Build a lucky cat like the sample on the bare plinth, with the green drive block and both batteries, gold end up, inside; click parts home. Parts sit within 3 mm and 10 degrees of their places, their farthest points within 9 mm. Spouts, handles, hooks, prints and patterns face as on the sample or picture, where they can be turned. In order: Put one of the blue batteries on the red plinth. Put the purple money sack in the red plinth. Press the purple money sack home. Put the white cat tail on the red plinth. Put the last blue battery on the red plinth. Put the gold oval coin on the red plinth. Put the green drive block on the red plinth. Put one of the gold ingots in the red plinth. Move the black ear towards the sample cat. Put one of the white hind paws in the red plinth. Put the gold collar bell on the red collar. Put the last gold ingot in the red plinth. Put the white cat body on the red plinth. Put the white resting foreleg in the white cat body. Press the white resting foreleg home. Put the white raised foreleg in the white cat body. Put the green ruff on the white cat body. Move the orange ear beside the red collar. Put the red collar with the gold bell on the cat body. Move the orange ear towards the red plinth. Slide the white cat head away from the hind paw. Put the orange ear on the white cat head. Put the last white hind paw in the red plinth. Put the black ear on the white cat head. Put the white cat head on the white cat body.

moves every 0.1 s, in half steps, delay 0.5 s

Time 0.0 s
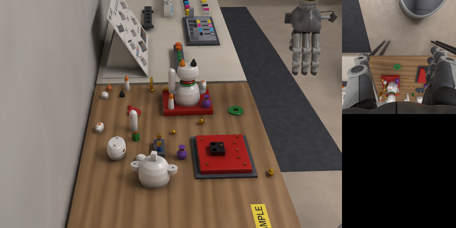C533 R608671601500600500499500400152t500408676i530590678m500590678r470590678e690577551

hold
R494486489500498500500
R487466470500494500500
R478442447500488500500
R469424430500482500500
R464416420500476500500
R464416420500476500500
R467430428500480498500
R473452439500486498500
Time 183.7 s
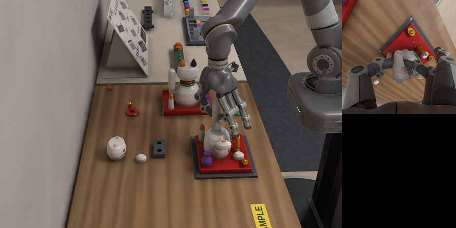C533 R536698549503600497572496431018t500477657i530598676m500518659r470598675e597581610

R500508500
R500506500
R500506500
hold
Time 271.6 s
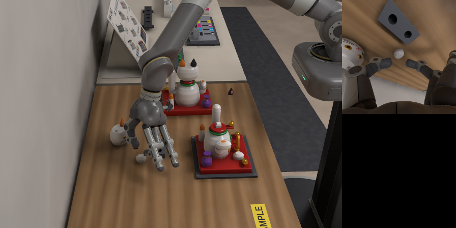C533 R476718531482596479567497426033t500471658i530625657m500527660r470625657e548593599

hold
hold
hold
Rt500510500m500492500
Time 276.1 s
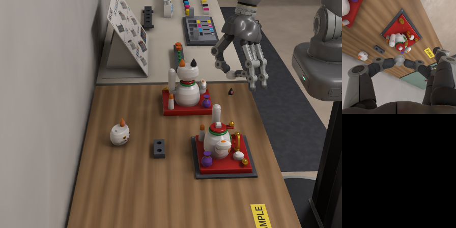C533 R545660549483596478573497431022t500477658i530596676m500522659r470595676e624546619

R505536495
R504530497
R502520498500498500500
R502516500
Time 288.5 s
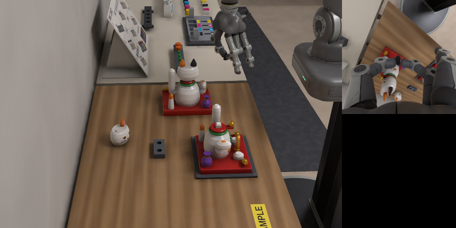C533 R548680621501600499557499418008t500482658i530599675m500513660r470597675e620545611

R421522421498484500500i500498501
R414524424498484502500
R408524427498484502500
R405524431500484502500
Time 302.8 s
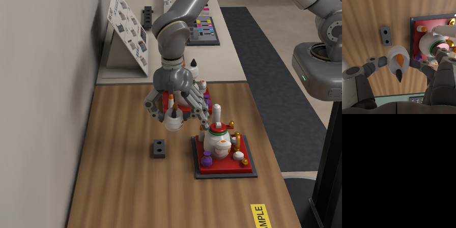C533 R505687533504600500600496493050t500460665i530594676m500534662r470595677e558578602

R539512504e513492506
R516516502
R504512499
hold
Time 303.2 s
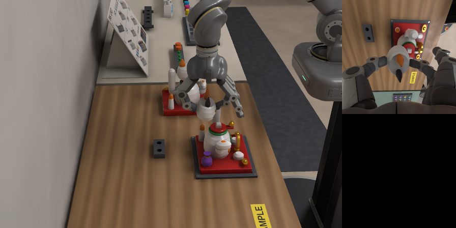C533 R529679534504600500600496503050t500460665i530594676m500534662r470595677e572564606

R500500500
hold
hold
hold
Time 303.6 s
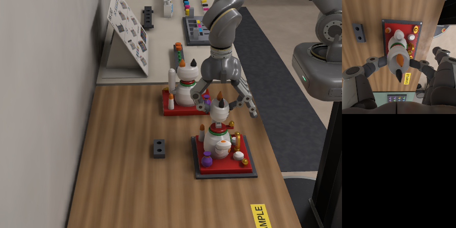C533 R536682535504600501600496505050t500460665i530594676m500534662r470595677e577561608

R500512500499500492500
R500522500500502486500
R498520502501502490500
R500512502499500496500
R504508499
R500510500
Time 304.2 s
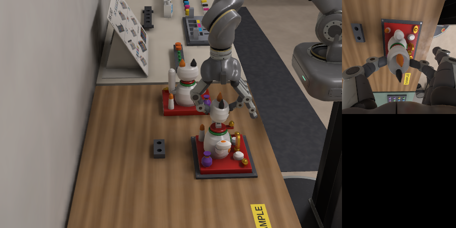C533 R536682535505600500600495505050t500460665i530594676m500534662r470595677e576562608

R498510500
R500508500
R500510502
R500510502
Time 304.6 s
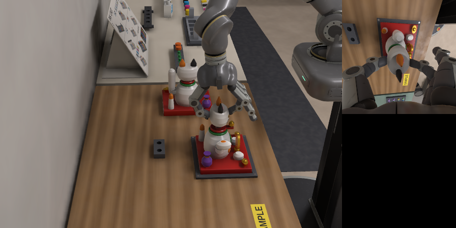C533 R537686535512599500599488504050t500460665i530594676m500534662r470595677e571566608

R502508500
hold
hold
Rm500472489
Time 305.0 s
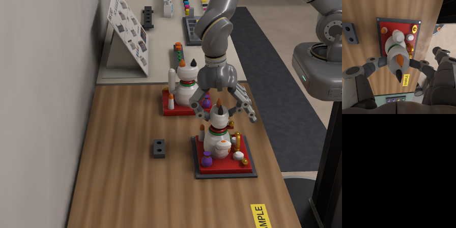C533 R536688535512599500599488504050t500460665i530594676m500534662r470595677e570567608

R500508502t500524491m500470488
R502518502t500526490m500468486
R502528502m500467486
R502534502
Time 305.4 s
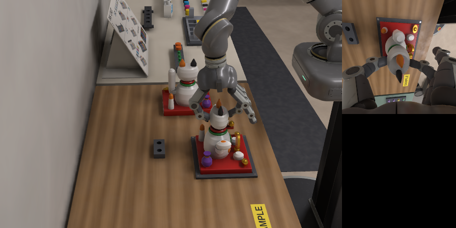C533 R536688535512599500599488504050t500460664i530594676m500534661r470595677e569567608

R502534502m500466485
R504534501
Rt500524493m500466488
hold
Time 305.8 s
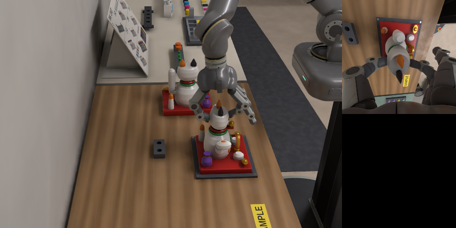C533 R536689535511599500599489504050t500461664i530594676m500534661r470595677e569567608

hold
R502514502t500514497m500482497
R502502502t500501500m500499501
R500502502t500500501m500500503
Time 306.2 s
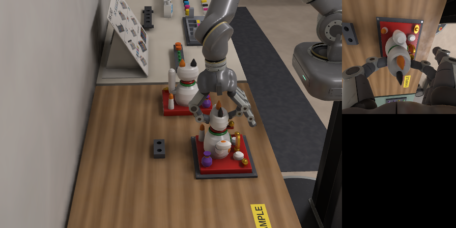C533 R536691535511599500599489504050t500462661i530594676m500535657r470595677e568568607

Rt500498504m500502505
Rt500497506m500502507
Rt500492511i500509496m500507514r500509496
Rt500493511i500519490m500509515r500517491
Rt500497507i500518490m500506510r500518489
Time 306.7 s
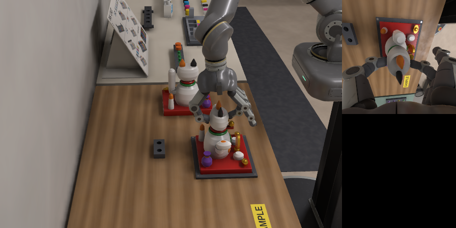C533 R536690535511599500599489504052t500460662i530594676m500535659r470595677e569568608

Rt500500502i500516490m500504506r500514491
R502504500i500513491m500505503r500512491
R502492500t500502499i500511492m500507503r500512491
R502474500i500507494
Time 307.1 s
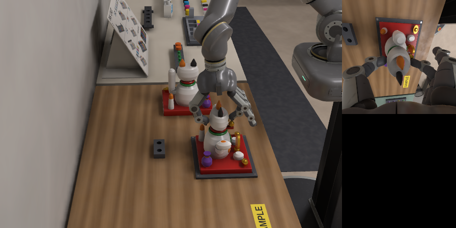C533 R536691535512599500599488504061t500455668i530595675m500539667r470596676e568568608

R502446500i500503497m500502500
R504426501500500502500m500499499r500502498
R522420501501500504500i500504496m500498499
R544420499501500506500r500501499
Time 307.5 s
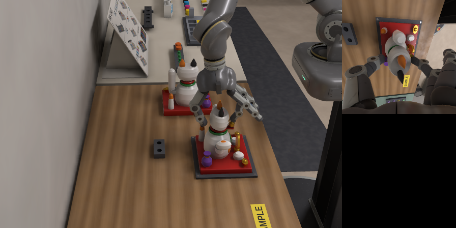C533 R536690535513599500599487504068t500451676i530615665m500541676r470614666e568568608

R563426499501500508500
R573434499499500508500i500503497e603450499
R565448500499500506500i500503497e596460496
R551462501501500504500e578472492
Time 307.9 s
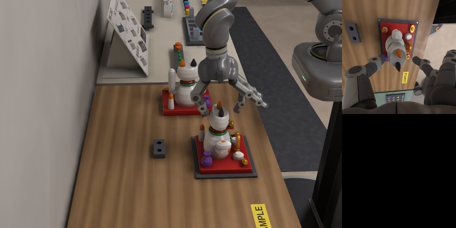C533 R537679535511599500599489504072t500452675i530621660m500547678r470624658e575563609

R542470500500500502500i500503497e551486505
R540472500500500502500e526498526
R543478502500500502500e513502534
R543488502500500502500i500503497
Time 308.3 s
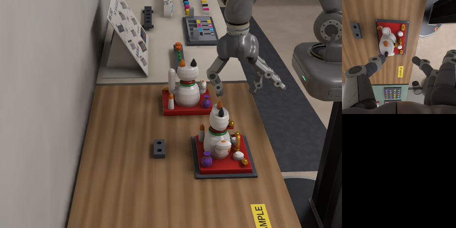C533 R549663535505600500600495504071t500452675i530621660m500546677r470625657e596551609

R530500500
R512510500i500503497
R502508500i500507494
hold
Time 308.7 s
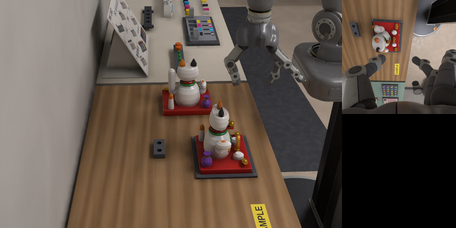C533 R560655535501600500600499504071t500452675i530619662m500546677r470625657e609547610

hold
Ri500503497
R496502501t500499501m500501501
R480510501498504500500
